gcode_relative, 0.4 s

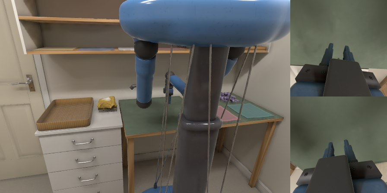R 531 -24 84, 0 0 -100, 100 0 0, 32. L 531 196 84, 0 -1 -100, -100 0 0, 32. Base. Camera -723 302 620, 93 -10 -36, -10 -100 2

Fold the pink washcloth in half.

M100 (base) 1.1 -75.6 0.9
